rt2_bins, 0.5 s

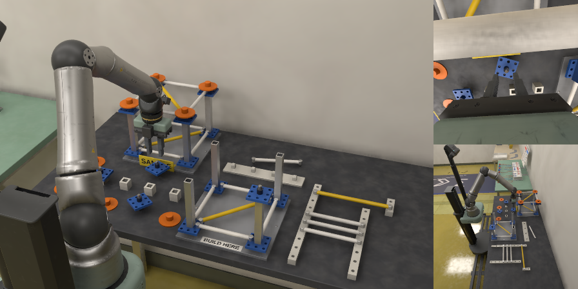R 540 80 99, 0 0 -100, 0 -100 0, 31. Base. Camera -714 -633 1032, 78 31 -54, 36 -93 -2

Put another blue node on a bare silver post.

0 128 128 120 128 128 130 183 128 128 128
